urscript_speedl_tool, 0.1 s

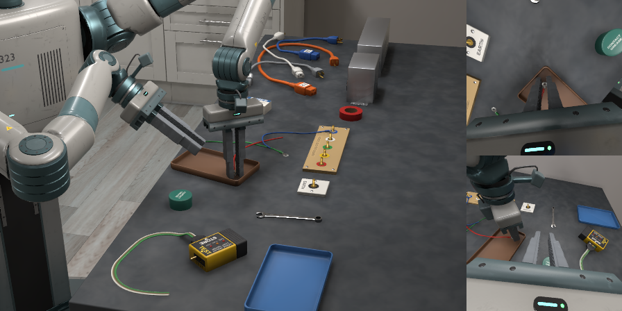R -91 723 1501, 78 60 -18, -22 0 -97, 20. L -10 834 1588, 1 100 -3, -94 0 -35, 12. Camera 855, -1 45 89, 100 2 0

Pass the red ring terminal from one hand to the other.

speedl(in_tool([0.008, -0.044, 0.017, -0.03, 0.04, 0.03]), a=5) # right
rq_move(215) # right
speedl(in_tool([0.018, -0.021, -0.055, 0.06, -0.02, -0.31]), a=5) # left
rq_move(255) # left
